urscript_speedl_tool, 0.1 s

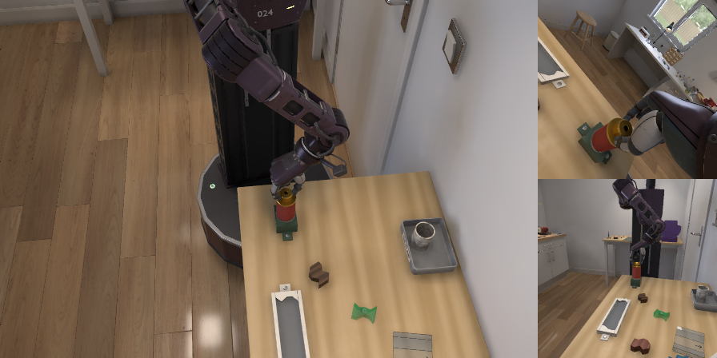R 27 1022 689, 0 100 0, -95 0 -31, 14, tips 12 21 104, 14 59 105, 5 37 53, -8 35 48, -18 35 43. Base. Camera 1146, -1 81 58, 100 1 0

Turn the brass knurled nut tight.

speedl(in_tool([0.000, 0.000, 0.000, 0.00, -0.01, -2.01]), a=5)
rq_move(196)
set_thumb([0.000, 0.000, 0.000])
set_index([0.000, 0.000, 0.000])
set_middle([0.000, 0.000, 0.000])
set_ring([0.000, 0.000, 0.000])
set_little([0.000, 0.000, 0.000])
set_base([0.000, 0.000, 0.00])
